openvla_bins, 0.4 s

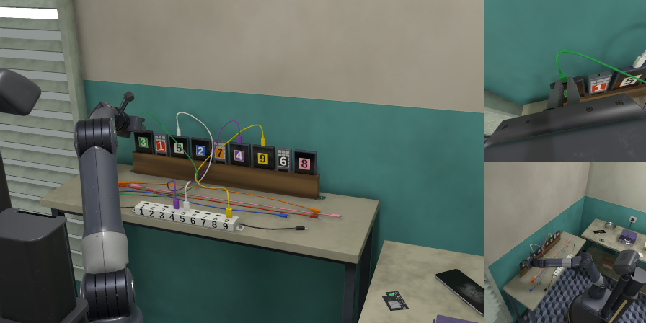R -343 -111 1908, 32 11 94, 94 10 -33, 10. Base. Camera 1639, -2 -92 -38

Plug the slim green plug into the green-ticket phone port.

127 135 132 124 140 134 0 128 128 128
